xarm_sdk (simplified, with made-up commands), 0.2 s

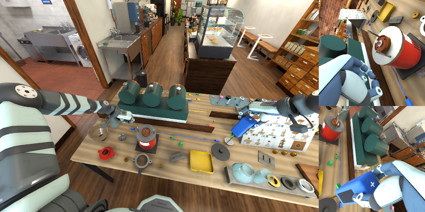R 469 -299 1201, 0 -1 -100, 70 71 0, 35, tips 20 12 104, 19 61 105, 5 58 104, -8 32 49. L 513 281 996, 19 4 -98, -27 96 -1, 0, tips 14 -30 90, 16 -46 92, 6 -37 59, -9 -34 53. Base. Head 10 45. Camera 134 15 1565, 70 12 -71, 17 -98 0
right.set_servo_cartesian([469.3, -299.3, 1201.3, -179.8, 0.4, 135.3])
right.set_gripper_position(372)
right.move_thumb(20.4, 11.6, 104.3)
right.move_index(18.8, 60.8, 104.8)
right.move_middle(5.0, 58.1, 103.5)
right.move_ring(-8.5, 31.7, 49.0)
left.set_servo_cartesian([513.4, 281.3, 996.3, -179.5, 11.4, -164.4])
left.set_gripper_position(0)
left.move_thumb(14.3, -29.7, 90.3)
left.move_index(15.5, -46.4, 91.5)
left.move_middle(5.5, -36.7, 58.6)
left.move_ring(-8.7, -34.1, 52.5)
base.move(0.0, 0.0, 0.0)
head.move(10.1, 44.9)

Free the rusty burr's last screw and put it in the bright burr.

right.set_servo_cartesian([469.5, -299.8, 1202.3, -179.8, 0.4, 135.3])
right.set_gripper_position(211)
right.move_thumb(19.0, 42.7, 95.4)
right.move_index(17.8, 43.8, 100.1)
right.move_middle(5.1, 45.5, 98.8)
right.move_ring(-8.5, 31.2, 48.7)
left.set_servo_cartesian([513.7, 310.7, 947.2, -179.6, 11.3, -164.1])
left.move_thumb(14.3, -31.2, 89.4)
left.move_index(15.7, -44.8, 90.6)
left.move_middle(5.5, -36.7, 58.5)
left.move_ring(-8.7, -34.0, 53.3)
base.move(-0.1, 0.1, 0.0)
